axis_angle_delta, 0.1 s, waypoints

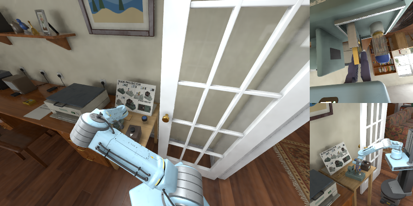R 644 251 123, 39 57 -72, -82 57 0, 7. Head -25 39. Camera 18 148 751, 70 -33 -63, -43 -90 0

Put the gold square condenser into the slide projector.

position: -0.2 0.2 0.0; rotation: 0.08 0.52 0.85 0.7; gripper: 1.5
head: -0.6 0.2
